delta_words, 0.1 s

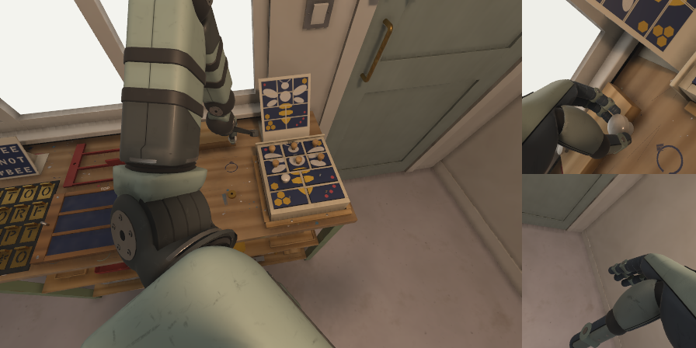R 519 356 -71, 0 100 0, 73 0 69, 81, tips 13 -10 103, 18 89 104, 3 90 105, -11 90 102. L -96 572 496, -1 100 0, 6 0 -100, 22, tips 12 -21 104, 20 -56 105, 5 -56 106, -8 -37 47. Base. Head 47 58. Camera 715, 0 85 52, 100 0 0

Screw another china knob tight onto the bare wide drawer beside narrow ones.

R right 0 tipaway 0 L right 51 near 19 ccw 10 close 15t500489498i500504499m500507497r500500500 B500500500 E500500
